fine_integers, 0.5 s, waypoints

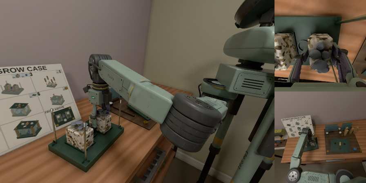R 678 166 70, 0 0 -100, -11 -99 0, 60. Base. Camera 401 586 395, 27 -90 -34, -94 -32 11
67849,16649,7046,-31365,1672,-29,6019,0,0,0

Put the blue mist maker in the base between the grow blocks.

67855,16654,10139,-31364,1671,10,6100,-6,14,0
